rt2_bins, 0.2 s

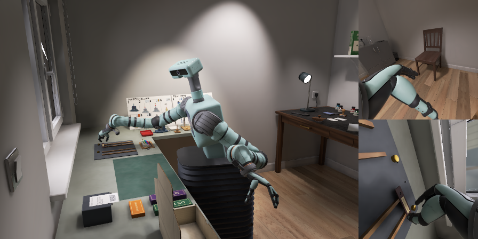R 704 -425 46, 10 -48 -87, 98 20 0, 14, tips 13 21 104, 13 57 105, 6 36 62. L -48 628 116, 23 52 -82, 91 -42 -2, 81, tips 13 10 103, 18 -89 104, 3 -90 105. Base. Camera 316 1463 649, -9 -97 -24, -100 9 -2

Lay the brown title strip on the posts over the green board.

0 129 128 125 128 128 128 212 128 128 128 128 128 128 128 128 128 128 128 128 128 128 128 0 128 128 128 128 128 128 128 128 128 128 128 128
